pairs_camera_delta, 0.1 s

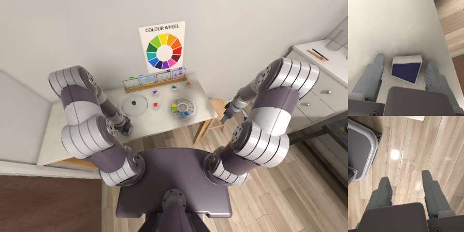R 336 14 741, 0 50 87, 80 -52 30, 46. L -318 97 794, -1 49 87, -33 82 -46, 60. Base. Head 0 60. Camera 1560, 0 -50 -87

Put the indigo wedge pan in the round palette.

R: position x=+0 y=+0 z=+0 rotation rx=+0.0 ry=+0.0 rz=+0.0 | L: position x=+0 y=+0 z=+0 grip=-25 | base forward=+0 left=+0 turn_left=+0.0
